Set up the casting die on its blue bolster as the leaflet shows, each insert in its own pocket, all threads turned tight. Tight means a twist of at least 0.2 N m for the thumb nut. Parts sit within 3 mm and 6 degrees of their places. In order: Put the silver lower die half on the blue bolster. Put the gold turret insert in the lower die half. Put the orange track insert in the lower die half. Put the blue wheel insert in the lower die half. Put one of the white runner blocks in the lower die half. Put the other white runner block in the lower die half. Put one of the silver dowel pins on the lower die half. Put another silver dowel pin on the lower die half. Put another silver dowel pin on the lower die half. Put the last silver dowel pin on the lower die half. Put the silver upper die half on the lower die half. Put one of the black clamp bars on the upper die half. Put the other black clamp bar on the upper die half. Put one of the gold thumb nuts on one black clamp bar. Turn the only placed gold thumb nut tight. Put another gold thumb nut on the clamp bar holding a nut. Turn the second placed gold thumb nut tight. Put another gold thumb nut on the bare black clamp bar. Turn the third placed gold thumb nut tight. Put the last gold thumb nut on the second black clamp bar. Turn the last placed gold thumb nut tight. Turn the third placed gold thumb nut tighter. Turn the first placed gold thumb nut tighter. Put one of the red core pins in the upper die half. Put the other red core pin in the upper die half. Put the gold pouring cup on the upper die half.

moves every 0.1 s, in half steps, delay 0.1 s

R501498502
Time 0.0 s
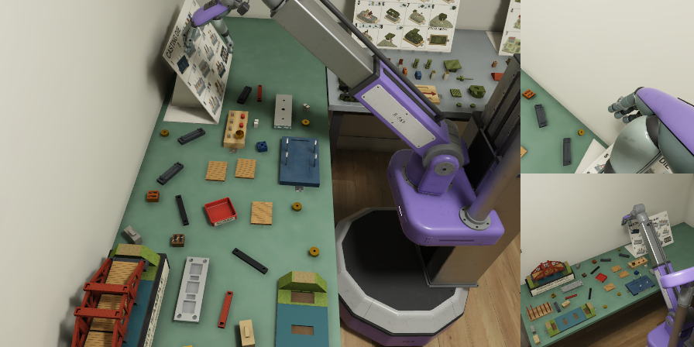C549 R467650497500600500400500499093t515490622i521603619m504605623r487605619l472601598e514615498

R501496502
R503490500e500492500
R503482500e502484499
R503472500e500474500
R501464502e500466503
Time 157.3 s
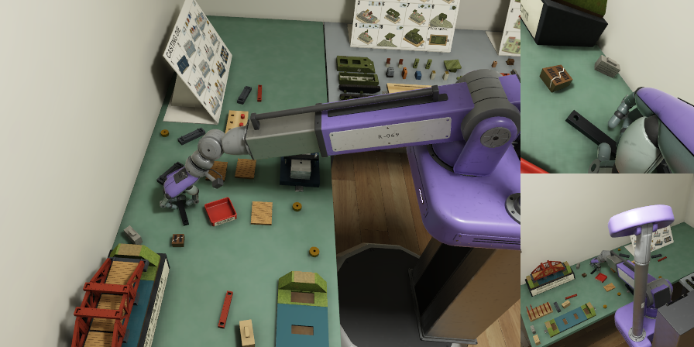C549 R447737431500600500406500467009t517527604i518568605m506536586r492531578l481532570e496679441

R502518499
R503510500
R503504500
hold
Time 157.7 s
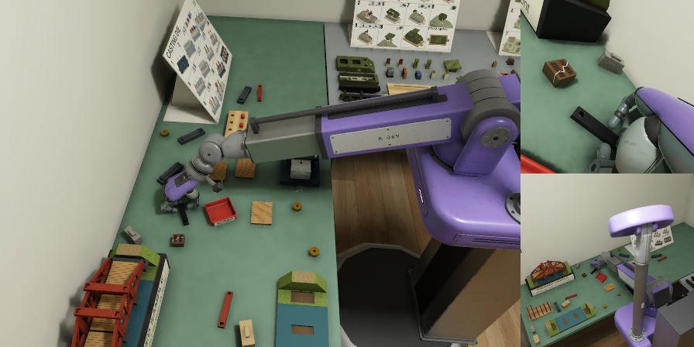C549 R447740431500600500405500467009t517527604i518568605m506536586r492531578l481532570e496682441

hold
Rt500503500i500497499
Rt500505500i501495499
R501500502
Ri500496500
Rt500502500i500496500
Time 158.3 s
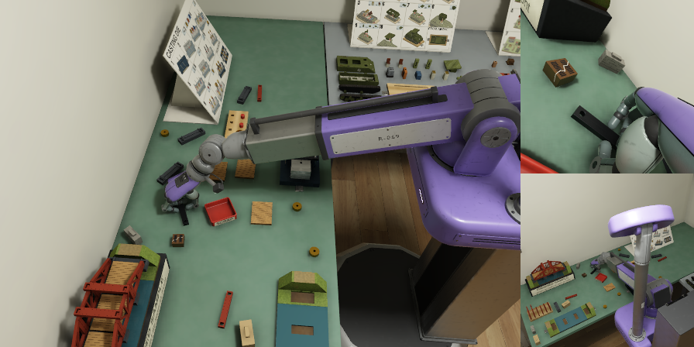C549 R448741431500600500405500467004t517531604i518564604m506536586r492531578l481532570e496682441

Ri500496500
Rt500502500i500501500
Rt500500499i500499499r500500499
Rt501502498i501497498m500498496r500499496l501500497
Ri501496498l502499496
Rt501503499i501495498m500498496r500499496
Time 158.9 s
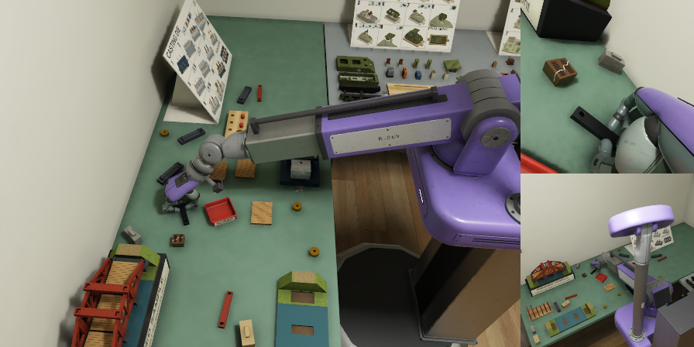C549 R448741431500600500405500467000t518533603i519561604m506536585r492531576l482532569e496682441

Rt500503499m500498496r500499496l502500496
Rm500498496r500499496l501500496
Rm500499496r500499496
Rm500499496r500499496l501499496
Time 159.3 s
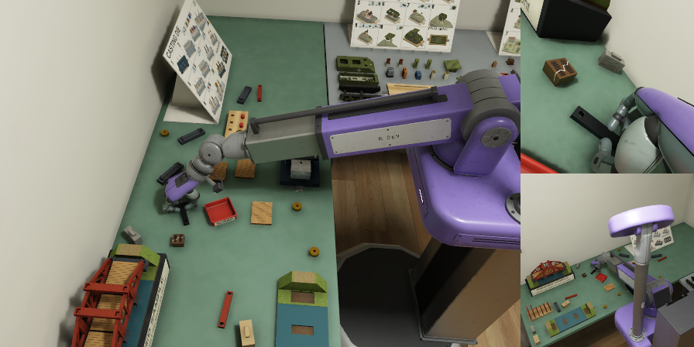C549 R448741431500600500405500467000t518534604i519561604m507533580r492530573l483531564e496682441

Rm500499496r500499496l501500497
hold
Rm500500497r500500496
hold
R500500500
hold
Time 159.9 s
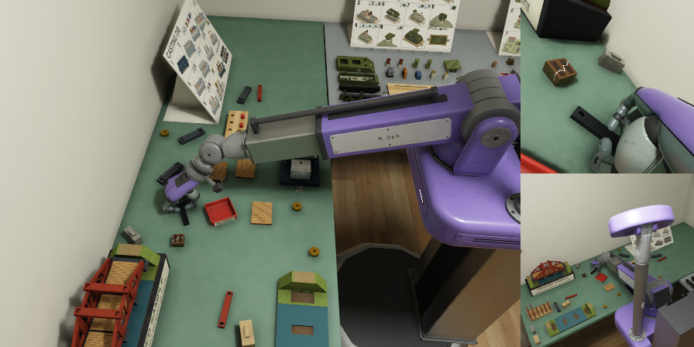C549 R448741431500600500405500467000t518534604i519561604m507533574r492529567l483531559e496682441

hold
hold
R500494500
R500486500
R500480500
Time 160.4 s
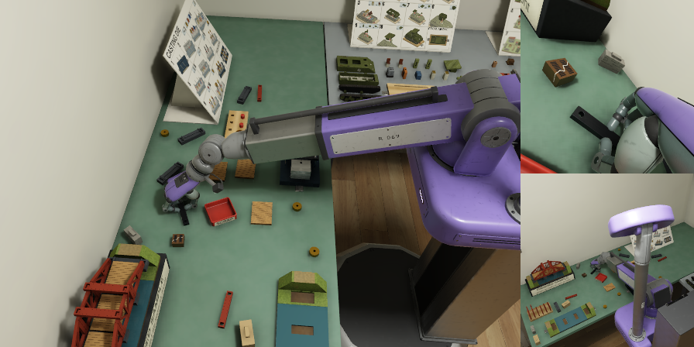C549 R447741431500600500405500467000t518534604i519561604m507533574r492529567l483531559e496682441

R503478500
R504474502
R505470504
R510456507500496500500
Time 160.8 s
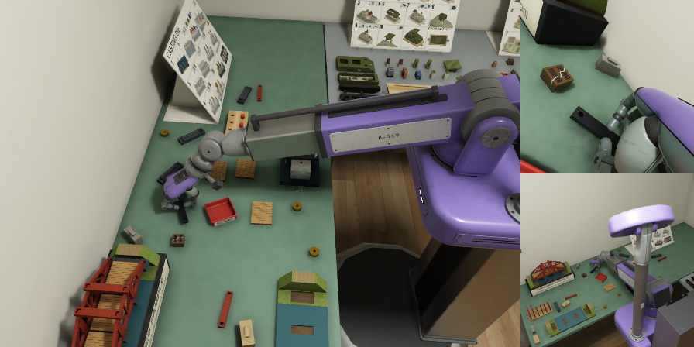C549 R447737431500600500405500467000t518534604i519561604m507533574r492529567l483531559e496679441

R520442513500492500500
R542434526500484500500
R563434541499478498500
R587448557499468498500
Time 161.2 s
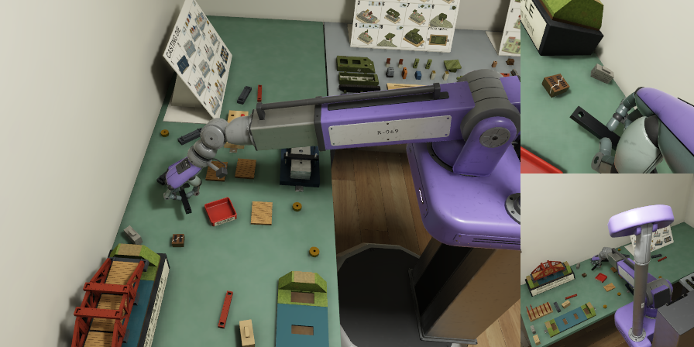C549 R450729432500600501407500464000t518534604i519561604m507533574r492529567l483531559e500671444

R603460568500462497500
R615476574500456497500
R617488575500456497500
R619496576500454497500
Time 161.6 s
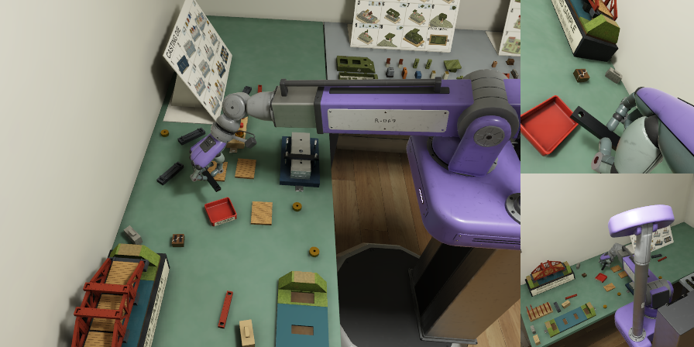C549 R470719445501600501419501442000t518534604i519561604m507533574r492529567l483531559e514663457

R619498576502454496500
R619498576502454496500
R619500576502456496500
R619500576502456496500
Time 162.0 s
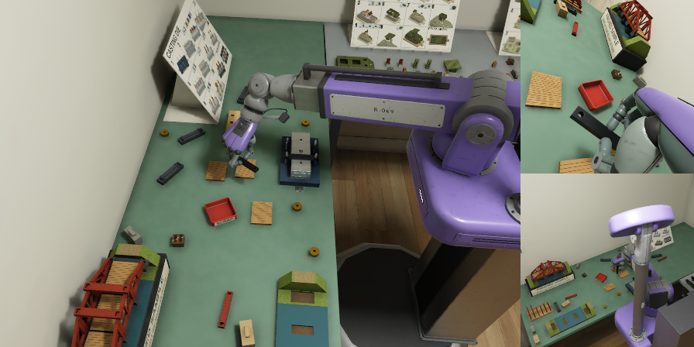C549 R493718460501600502440502420000t518534604i519561604m507533574r492529567l483531559e528662472

R617500575504456495500
R615502574505456496500
R610502571503458498500
R598502562502462496500
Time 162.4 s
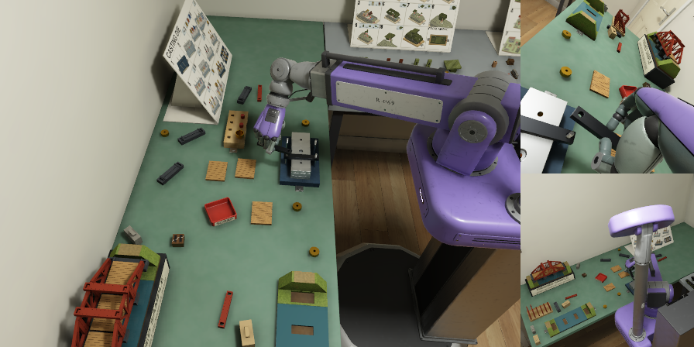C549 R513718472500600504462504407000t518534604i519561604m507533574r492529567l483531559e541662485

R581502552502468496500
R561506539502476496500
R542508526502484496500
R522508513
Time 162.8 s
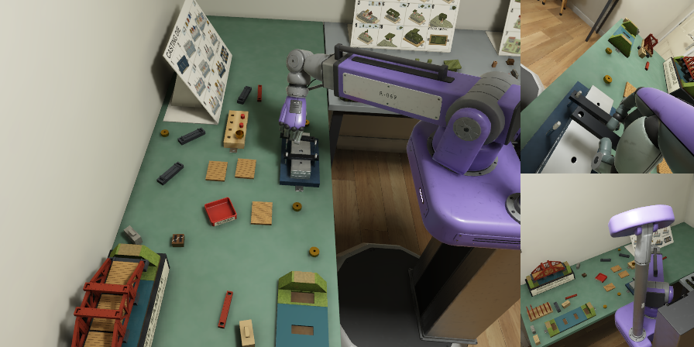C549 R532719485499600505487505401000t518534604i519561604m507533574r492529567l483531559e550662494

R508506507
hold
R500500500
hold
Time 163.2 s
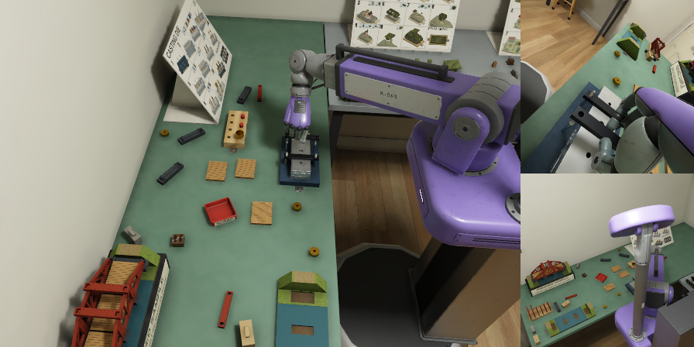C549 R534720487500600506490506401000t518534604i519561604m507533574r492529567l483531559e551663495

hold
R500504500500498500500
R500508500
R500508500
R501506502
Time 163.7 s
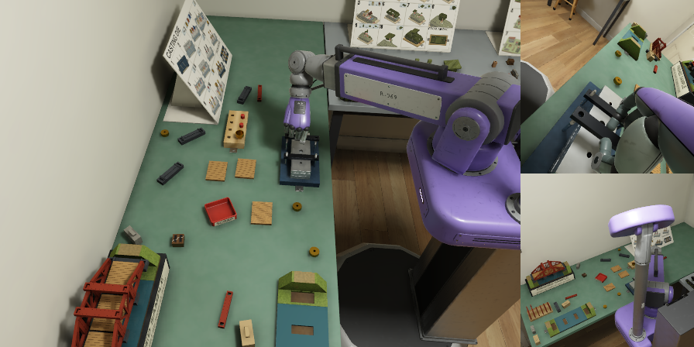C549 R534721486501600506491506401000t518534604i519561604m507533574r492529567l483531559e550664495

R501504502
R500504500
R502504499
R502504499
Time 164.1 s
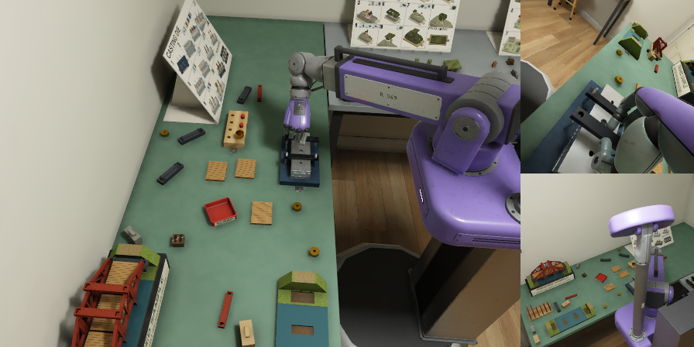C549 R534723487501600506491506401000t518534604i519561604m507533574r492529567l483531559e550665495

R500502500501500502500
R500500500
hold
hold
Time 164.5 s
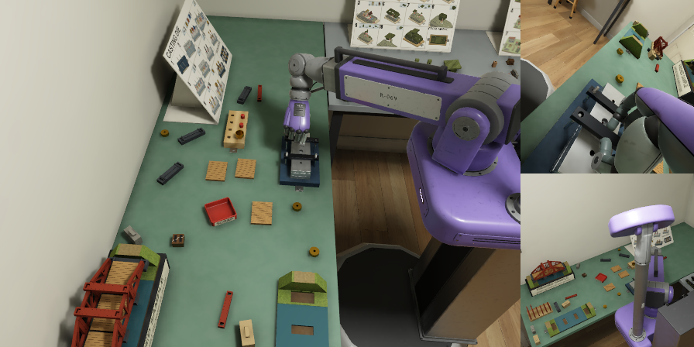C549 R534723487500600506491506401000t518534604i519561604m507533574r492529567l483531559e551665495

R500504500
R500512500
R500516500
R500514500
